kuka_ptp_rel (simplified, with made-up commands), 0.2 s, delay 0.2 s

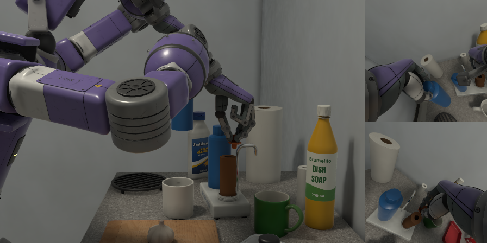R joints 109 37 -64 116 53 -98 66, 535 -87 179, 0 0 -100, 100 3 0, 0, tips 15 38 124, 24 55 126, 5 52 124, -10 43 56. L joints 155 30 -86 119 91 -109 109, 434 69 312, -1 0 -100, -91 -42 0, 24, tips 15 -26 124, 24 -66 126, 6 -65 125, -10 -43 55. Torso joints 355. Base. Camera 365 -1027 371, 6 98 -17, 100 -6 -1

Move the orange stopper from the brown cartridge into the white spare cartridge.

R: PTP_REL {A1 1.47, A2 -6.93, A3 -2.74, A4 -13.69, A5 -4.72, A6 -0.25, A7 4.10}
R: GRIP(0.0)
L: PTP_REL {A1 -0.06, A2 -0.02, A3 -0.05, A4 0.07, A5 -0.03, A6 0.03, A7 0.09}
L: GRIP(9.2)
L: SET_thumb({thumb_x 0.9, thumb_y -2.9, thumb_z -1.1})
L: SET_index({index_x 0.0, index_y 1.1, index_z -1.1})
